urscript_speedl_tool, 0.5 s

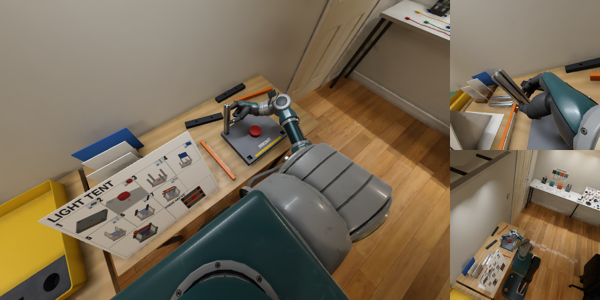R 16 528 409, -75 40 -53, -57 1 82, 15, tips 15 36 124, 24 66 125, 6 67 124, -10 43 56, -22 42 51. Base. Head -35 63. Camera 661, 0 90 44, 100 0 0

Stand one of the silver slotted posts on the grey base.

speedl(in_tool([-0.019, -0.001, 0.008, 0.00, 0.00, 0.00]), a=5)
rq_move(254)
set_thumb([0.000, 0.000, 0.000])
set_index([0.000, 0.000, 0.000])
set_middle([0.000, 0.000, 0.000])
set_ring([0.000, 0.000, 0.000])
set_little([0.000, 0.000, 0.000])
set_base([0.000, 0.000, 0.000])
set_head([0.00, 0.00])
